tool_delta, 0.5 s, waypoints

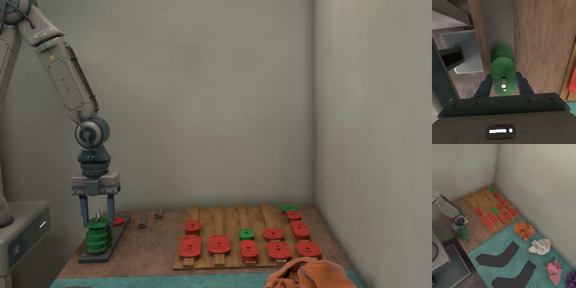R -305 401 1349, 0 100 0, 100 0 -1, 51. Base. Camera 478, -1 16 99, 100 3 0

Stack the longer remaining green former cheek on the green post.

R501500503500501501515 B499500500
